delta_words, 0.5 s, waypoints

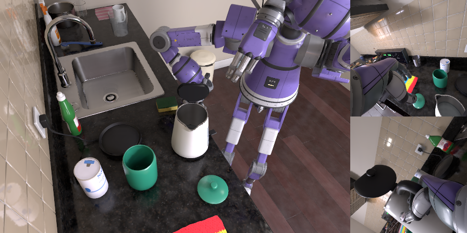R 82 745 690, 24 -16 -96, -97 -4 -24, 0, tips 15 12 124, 15 22 88, 4 24 71, -7 21 67. L 164 429 555, -25 97 4, 39 6 92, 47, tips 15 -16 124, 24 -77 126, 6 -79 125, -10 -40 66. Camera 888, 0 74 67, 100 0 0

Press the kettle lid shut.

R right 2 up 2 near 5 tipnear 1t500500500i500499501m500499498r500500500 L left 30 down 74 away 85 tipaway 3 cw 1 tipleft 13 close 5t500497500i500501499m501504500r500501500
